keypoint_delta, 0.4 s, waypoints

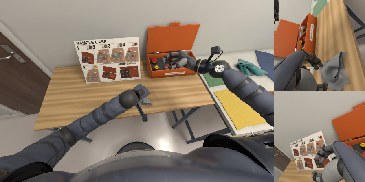R 144 382 400, -93 35 -7, -8 -2 100, 30, tips 15 24 124, 24 69 125, 6 69 125, -10 40 66, -21 39 60. L 14 556 302, -22 93 29, -79 0 -62, 42, tips 15 -19 124, 23 -75 126, 6 -75 125, -10 -40 66, -22 -39 59. Base. Head -8 58. Camera 1526, 0 85 53, 100 0 0

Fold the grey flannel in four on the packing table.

R582607500490414479483416487t500500500i500500500m500500500r500500500l500500500 L526548566550516426556516433t500500500i500500500m500500500r500499500l500500500 B500500500
